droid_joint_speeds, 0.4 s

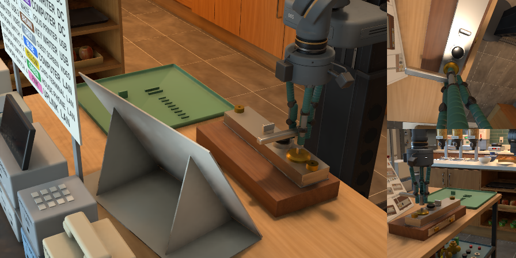R joints -50 7 47 79 -17 63 59, 484 424 956, 0 0 -100, -54 -84 0, 21. Torso joints 814. Camera 1228 1229 1567, -44 -75 -49, -86 50 1

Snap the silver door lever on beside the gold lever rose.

[-0.01, 0.01, 0.07, 0.05, 0.04, -0.14, 0.04, 0.91, 0.000]
